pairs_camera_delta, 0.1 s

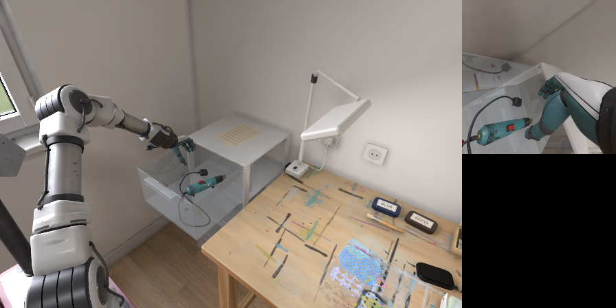R -203 10 1234, 39 73 56, 10 -64 76, 78, tips 15 1 124, 21 93 126, 4 93 125, -12 94 122. Camera 902, 0 -83 -56

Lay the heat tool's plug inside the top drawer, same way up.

position x=+0 y=-41 z=-32 rotation rx=-0.2 ry=+0.1 rz=+0.1 grip=+11 thumb thumb_x=+0 thumb_y=-6 thumb_z=+0 index index_x=+0 index_y=+5 index_z=+0 middle middle_x=+0 middle_y=+5 middle_z=+0 ring ring_x=+0 ring_y=+5 ring_z=+0
